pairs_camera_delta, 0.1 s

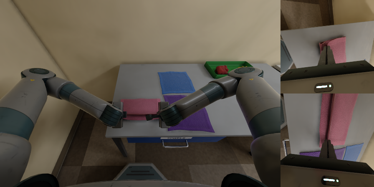R 122 132 667, -1 17 98, -1 -98 17, 3. L -116 134 665, -1 18 98, -1 -98 18, 3. Base. Head 0 49. Camera 1422, 0 -66 -75

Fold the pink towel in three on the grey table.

R: position x=+0 y=+0 z=-1 rotation rx=-0.2 ry=+0.0 rz=+0.0 grip=-3 | L: position x=+0 y=+1 z=-1 rotation rx=+0.1 ry=+0.0 rz=+0.0 grip=+2 | base forward=+0 left=+0 turn_left=+0.0
